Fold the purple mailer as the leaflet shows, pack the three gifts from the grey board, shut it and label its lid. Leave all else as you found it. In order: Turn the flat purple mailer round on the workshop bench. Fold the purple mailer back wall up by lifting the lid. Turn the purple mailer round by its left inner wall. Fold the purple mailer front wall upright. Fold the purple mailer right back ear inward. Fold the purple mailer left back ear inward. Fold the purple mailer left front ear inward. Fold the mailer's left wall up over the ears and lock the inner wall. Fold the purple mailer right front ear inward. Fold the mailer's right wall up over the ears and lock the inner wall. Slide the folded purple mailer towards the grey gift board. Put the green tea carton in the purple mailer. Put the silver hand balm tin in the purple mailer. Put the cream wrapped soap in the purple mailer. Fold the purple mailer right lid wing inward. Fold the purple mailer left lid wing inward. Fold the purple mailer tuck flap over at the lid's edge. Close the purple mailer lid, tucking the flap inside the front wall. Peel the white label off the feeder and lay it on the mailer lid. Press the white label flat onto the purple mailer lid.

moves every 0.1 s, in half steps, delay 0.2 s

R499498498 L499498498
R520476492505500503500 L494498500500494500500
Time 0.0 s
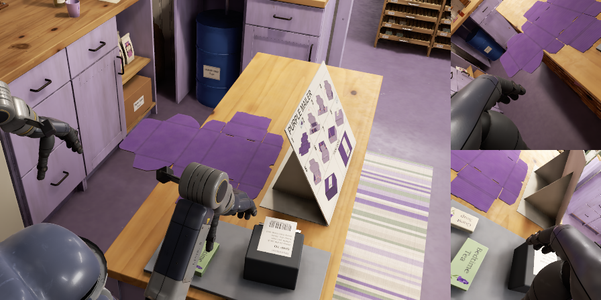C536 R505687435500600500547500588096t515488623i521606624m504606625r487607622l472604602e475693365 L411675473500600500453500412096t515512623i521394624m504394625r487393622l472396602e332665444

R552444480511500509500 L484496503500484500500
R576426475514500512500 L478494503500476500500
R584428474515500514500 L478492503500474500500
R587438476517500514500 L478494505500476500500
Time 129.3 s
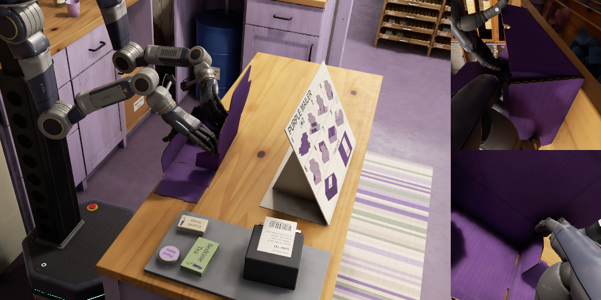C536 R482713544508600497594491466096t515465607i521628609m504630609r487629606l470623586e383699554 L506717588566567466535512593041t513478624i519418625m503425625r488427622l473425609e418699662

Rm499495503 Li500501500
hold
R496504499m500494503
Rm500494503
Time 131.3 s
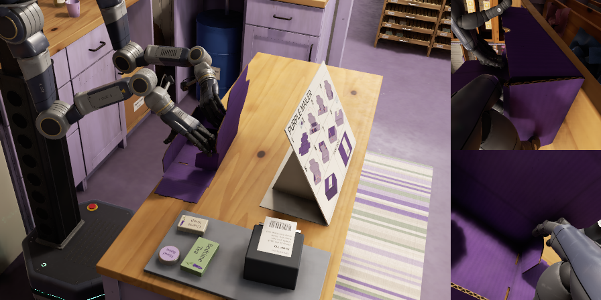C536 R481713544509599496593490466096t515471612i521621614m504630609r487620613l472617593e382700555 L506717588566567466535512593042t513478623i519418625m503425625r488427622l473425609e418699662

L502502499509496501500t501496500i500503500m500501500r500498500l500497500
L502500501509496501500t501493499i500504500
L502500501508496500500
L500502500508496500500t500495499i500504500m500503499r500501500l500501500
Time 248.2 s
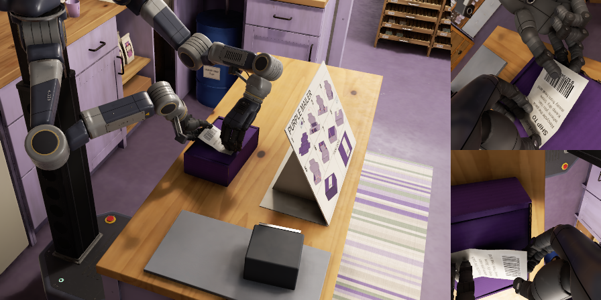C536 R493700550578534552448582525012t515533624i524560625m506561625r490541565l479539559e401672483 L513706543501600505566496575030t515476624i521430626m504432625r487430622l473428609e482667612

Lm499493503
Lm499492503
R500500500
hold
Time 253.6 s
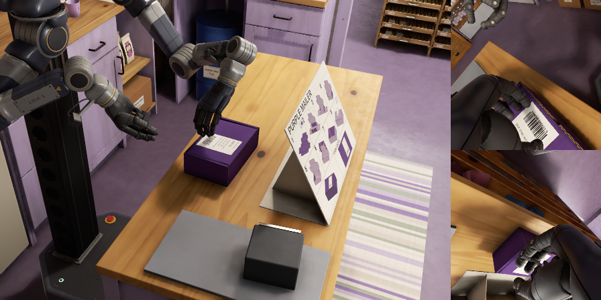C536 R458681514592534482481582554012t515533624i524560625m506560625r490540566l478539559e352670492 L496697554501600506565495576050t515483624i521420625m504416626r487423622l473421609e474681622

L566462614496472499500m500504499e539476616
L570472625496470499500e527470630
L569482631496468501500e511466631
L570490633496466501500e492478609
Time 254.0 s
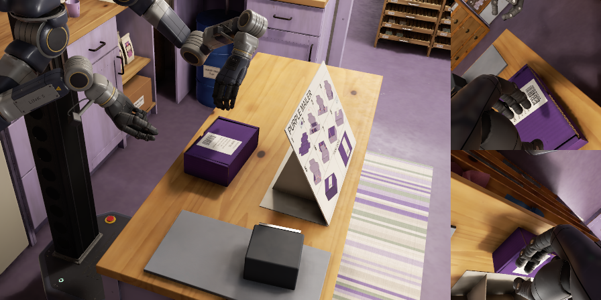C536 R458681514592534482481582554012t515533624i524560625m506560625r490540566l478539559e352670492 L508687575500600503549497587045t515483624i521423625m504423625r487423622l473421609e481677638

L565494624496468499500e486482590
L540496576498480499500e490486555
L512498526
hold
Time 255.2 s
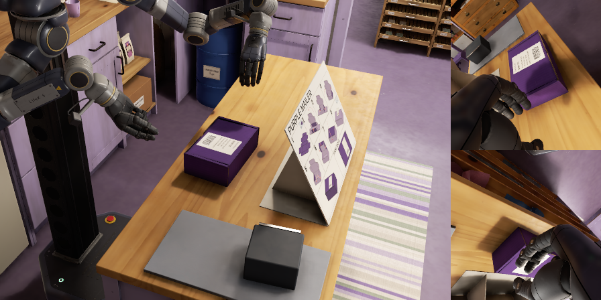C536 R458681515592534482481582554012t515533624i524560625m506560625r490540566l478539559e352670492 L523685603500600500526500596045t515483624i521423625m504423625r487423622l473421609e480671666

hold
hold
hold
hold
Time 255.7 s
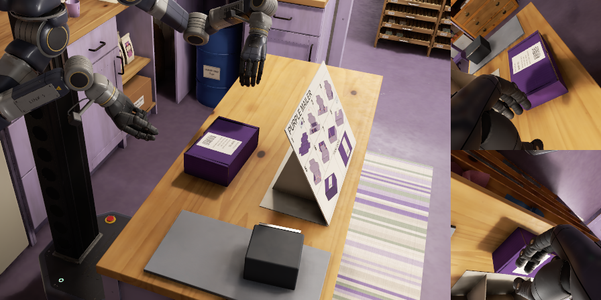C536 R458681515592534482481582554012t515533624i524560625m506560625r490540566l478539559e352670492 L523685603500600500526500596045t515483624i521423625m504423625r487423622l473421609e480671666

done
